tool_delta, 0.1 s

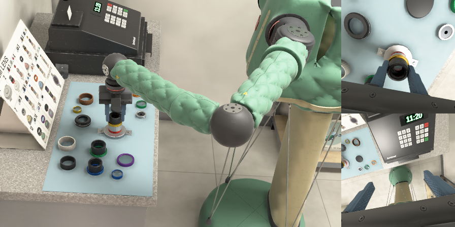R -62 742 1958, 0 100 0, 4 0 100, 110. L -104 1146 1490, 0 100 0, 99 0 11, 41. Camera 1214, 5 60 80, 100 -8 0

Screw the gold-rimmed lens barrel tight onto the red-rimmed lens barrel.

R500500501500500500500 L499500500500500552495
